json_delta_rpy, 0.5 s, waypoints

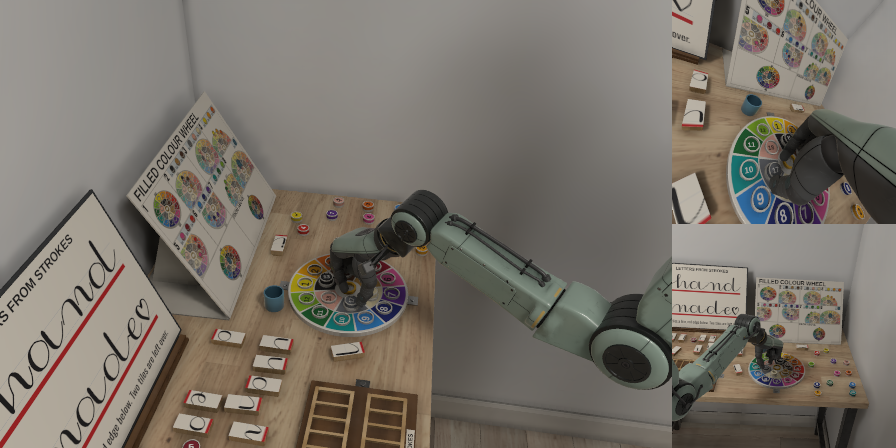R 574 -270 47, 0 0 -100, 76 -65 0, 15, tips 20 32 148, 20 79 149, 8 54 77, -14 51 68. Base. Camera 475 568 815, 13 -80 -59, -99 -17 2

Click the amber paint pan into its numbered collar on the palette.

{"arm": {"position": {"x": -45.7, "y": -74.4, "z": 34.7}, "rotation": {"roll": 0.0, "pitch": -0.2, "yaw": -17.0}, "grip": 0.17, "thumb": {"thumb_x": 0.0, "thumb_y": -4.2, "thumb_z": 0.0}, "index": {"index_x": -0.4, "index_y": 5.3, "index_z": 0.7}, "middle": {"middle_x": 0.0, "middle_y": -2.9, "middle_z": 11.0}, "ring": {"ring_x": 0.0, "ring_y": -2.4, "ring_z": 10.5}}, "base": {"forward": 0.2, "left": 0.0, "turn_left": 0.0}}
